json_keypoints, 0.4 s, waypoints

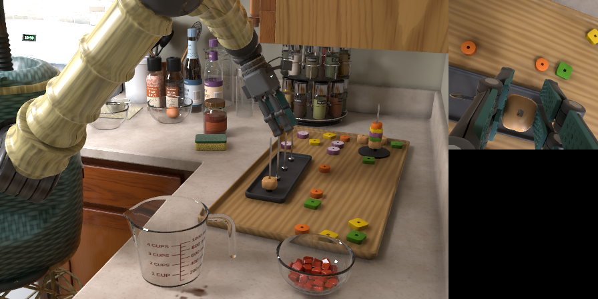R 669 -204 1082, 37 -34 -86, -67 -74 1, 32. Base. Camera 76 -1314 1490, 34 87 -36, 93 -37 0
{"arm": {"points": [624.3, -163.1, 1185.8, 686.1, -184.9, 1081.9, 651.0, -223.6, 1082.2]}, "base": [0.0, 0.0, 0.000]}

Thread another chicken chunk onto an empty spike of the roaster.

{"arm": {"points": [624.5, -163.6, 1111.7, 685.4, -186.3, 1007.8, 651.9, -223.0, 1008.0]}, "base": [0.2, 0.0, 0.000]}
